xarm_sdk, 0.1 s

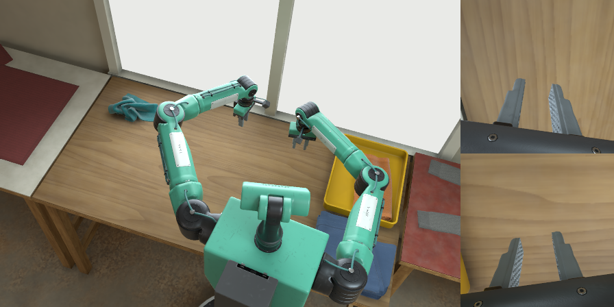R 685 68 127, -1 0 -100, -24 97 0, 34. L 705 332 133, -1 0 -100, -99 11 1, 28. Base. Camera -602 -120 1780, 55 21 -81, 40 -92 3
right.set_servo_cartesian([684.8, 68.0, 127.2, 179.9, -0.3, -166.0])
right.set_gripper_position(264)
left.set_servo_cartesian([705.4, 332.1, 132.5, 179.4, 0.1, -96.5])
left.set_gripper_position(220)
base.move(0.0, 0.0, 0.0)

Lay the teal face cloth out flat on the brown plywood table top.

right.set_servo_cartesian([675.6, 107.4, 124.6, 179.7, -0.4, -165.3])
left.set_servo_cartesian([716.3, 325.9, 126.9, 179.8, 0.3, -97.9])
base.move(0.0, -0.1, 0.0)
